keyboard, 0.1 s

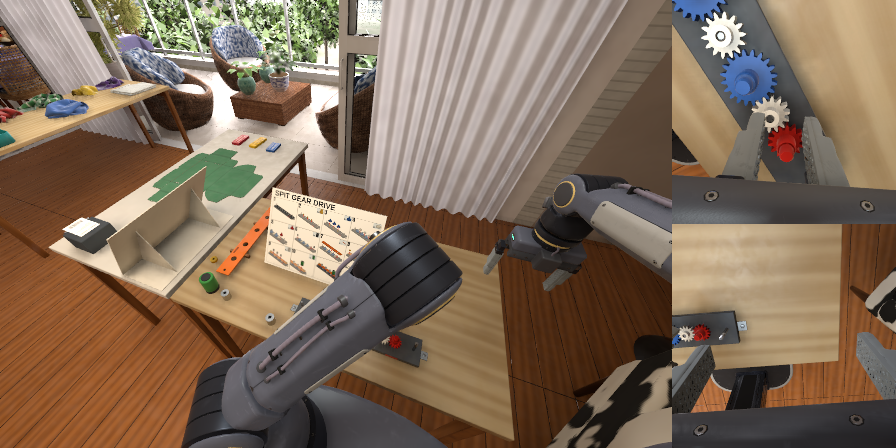R 400 476 313, 0 100 0, 94 0 -35, 110. L 147 726 318, -4 100 5, 80 0 60, 29. Base. Camera 1598, 0 71 71, 100 0 0

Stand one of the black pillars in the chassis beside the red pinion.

L> a14 w13 e6 z9
